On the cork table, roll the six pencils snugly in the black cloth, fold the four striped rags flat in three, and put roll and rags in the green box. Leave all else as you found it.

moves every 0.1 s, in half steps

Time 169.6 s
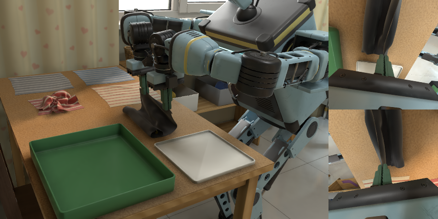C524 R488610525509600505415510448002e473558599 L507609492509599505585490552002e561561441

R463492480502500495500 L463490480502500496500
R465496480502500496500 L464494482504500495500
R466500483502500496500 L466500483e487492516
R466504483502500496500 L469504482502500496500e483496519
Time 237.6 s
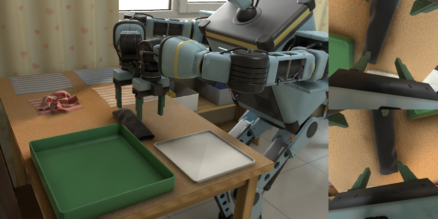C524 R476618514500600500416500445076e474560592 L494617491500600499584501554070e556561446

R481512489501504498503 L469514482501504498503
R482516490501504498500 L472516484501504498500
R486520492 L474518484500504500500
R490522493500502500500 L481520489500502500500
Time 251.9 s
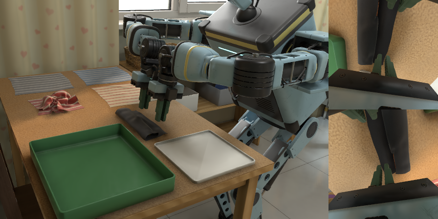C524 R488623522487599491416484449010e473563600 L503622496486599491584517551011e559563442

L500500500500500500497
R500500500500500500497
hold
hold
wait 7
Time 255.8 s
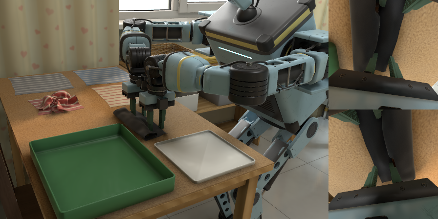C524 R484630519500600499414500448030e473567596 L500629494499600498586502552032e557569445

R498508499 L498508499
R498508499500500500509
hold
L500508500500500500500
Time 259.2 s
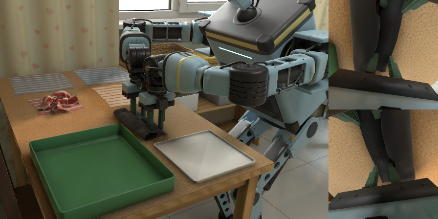C524 R484630519501600500414500448028e473567596 L500629494500600499586500551029e557569445

R500508500501500498496 L498508499500500500495
hold
R500506500
hold
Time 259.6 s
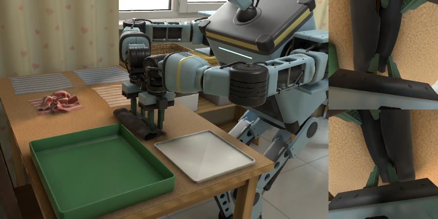C524 R484630519501600500414501449025e473567596 L499629494500600500586500551024e557569445

R500508500500500500495 L500506500498500499496
hold
L499508497500500500500
hold
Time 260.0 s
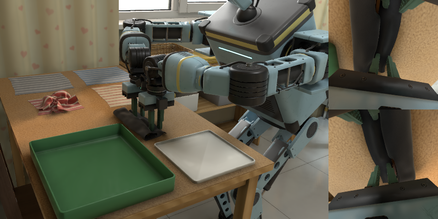C524 R484630519501600500414500449020e473567596 L499629494500600500586500551021e557569445

R500506500500498500496 L500508500500500500496
R500508500
hold
L499506497500500500497
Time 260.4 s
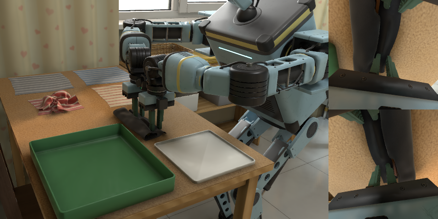C524 R484630519501600500415500448016e473567596 L500629494500600499586500551015e557569445

R498508499501500498495 L499508497500500500495
hold
R498506499 L500508500
hold
R498508499500500500497 L500508500498500499496
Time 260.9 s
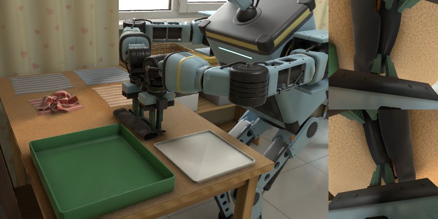C524 R484630519501600500415501448012e473567595 L499629494500600500586500551013e557569444

hold
hold
hold
R500506500500500500497 L500506500501500498497
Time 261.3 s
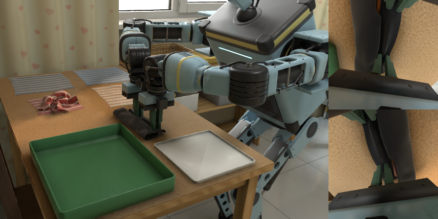C524 R484630519501600500415501448008e473567595 L499629494500600499586501551011e557569445

hold
R498508499500500500507 L500508500
hold
R500508500500500500495 L500508500500500500495
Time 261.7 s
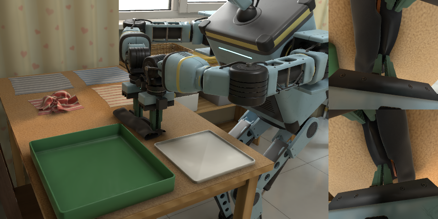C524 R484630519501600500415501448004e473567595 L499629494500600499586500551010e557569445

L500508500500500500495
hold
L500506500
hold
R497506501 L500508500
hold
hold
R497508501
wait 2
R497500501 L500504500
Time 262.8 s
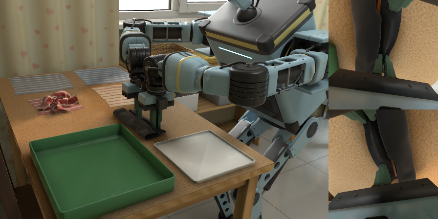C524 R484630519501600500415501448000e473567596 L499629494500600499586500551008e557569445

R497494501 L500502500
R500490500 L500498500
R503488499500500500510 L501494498
R502488501500500500509 L500490500
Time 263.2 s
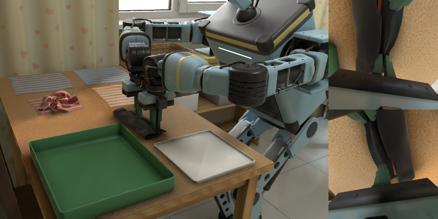C524 R484628519501600500414501448001e473566596 L499628494500600499586500551007e557569445

R504490502500500500523 L500490500
R505490502 L500490500
R507490505500500500534 L500486500
R508492506 L500484500
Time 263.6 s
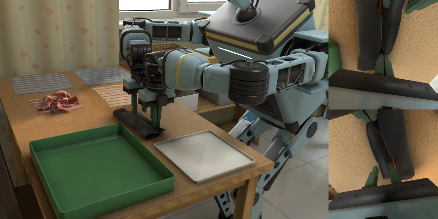C524 R485626520501600500415501448029e473565596 L499626494500600499586500551002e557568444

R508494506500500500514 L500486500
R507496505 L498490499
R505498502 L498494499
hold
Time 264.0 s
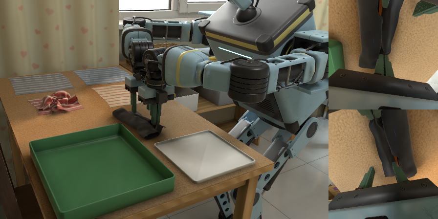C524 R487625521501600500414501448050e473565597 L499623494500600499586500551002e557567445

R502500501
hold
hold
hold
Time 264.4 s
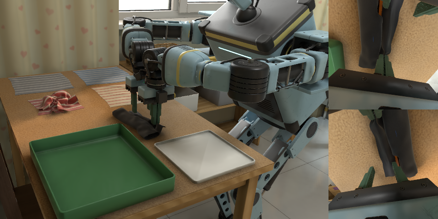C524 R487625521501600500415501448050e473565597 L499623494500600499586500551002e557567445

R493504495498500504486
R488508493495500507475
R486508492494500508500
R488508493494500508493
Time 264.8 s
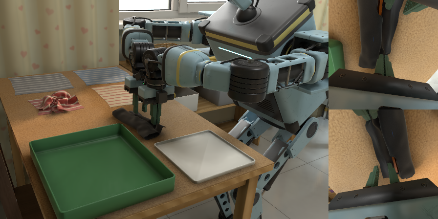C524 R485626520497600497415496448025e473565597 L499623494500600499586500551002e557567445

R492508494495500507500
R495508498498500505500
R496508498498500505500
R501508498496500505500
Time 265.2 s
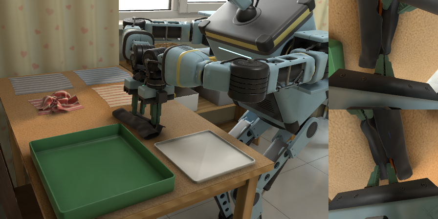C524 R484628519492600495415491448021e473566598 L499623494500600499586500551002e557567445

R500510500496500505500
R500508500498500505500
R500506500
R500504500499500502503
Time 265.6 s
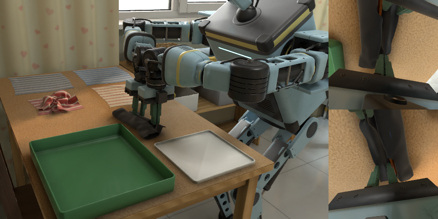C524 R484629519489599493415487448021e473567598 L499623494500600499586500551002e557567445

R498504499
R496504498500500500510
R496506498501500498500
R496506498502500496506
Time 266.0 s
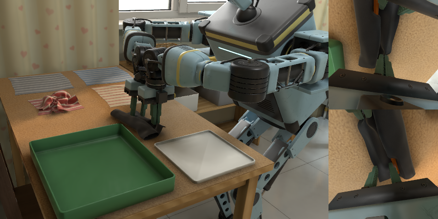C524 R483629518489599492415487449031e473567598 L499623494500600499586500551002e557567445

R495506498502500496500
R495506498504500495503
R493506497504500495500
R495506498502500495500
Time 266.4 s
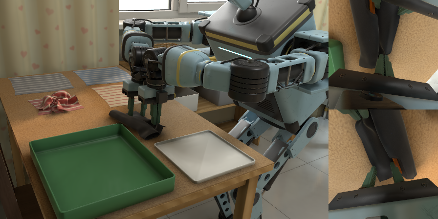C524 R482629518492600495415491448039e473567597 L499623494500600499586500551002e557567445

R496506498502500495500
R498504499502500495500
R498504499503500493500
R498504499506500492500e501496494
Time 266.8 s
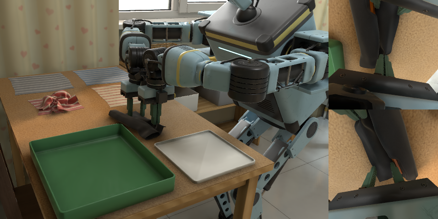C524 R482630518498600497415497448039e473568596 L499623494500600499586500551002e557567445

hold
R498502499501500498500
hold
hold
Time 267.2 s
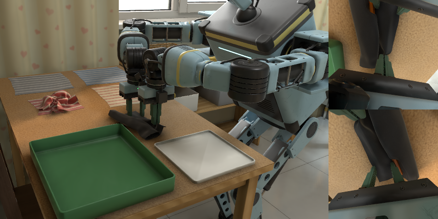C524 R482630518500600499415500448039e473567595 L499623494500600499586500551002e557567445

hold
R498506499
R500508500
hold
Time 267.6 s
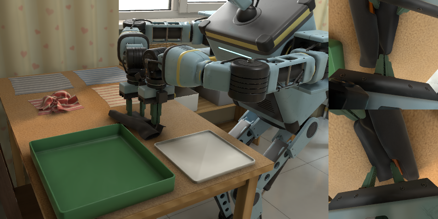C524 R482630518500600499415500448039e473567595 L499623494500600499586500551002e557567445

hold
R498506499
hold
hold
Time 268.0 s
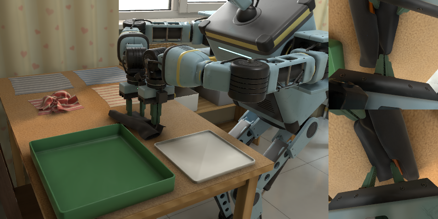C524 R482630518501600499415500448039e473567595 L499623494500600499586500551002e557567445

hold
hold
hold
hold
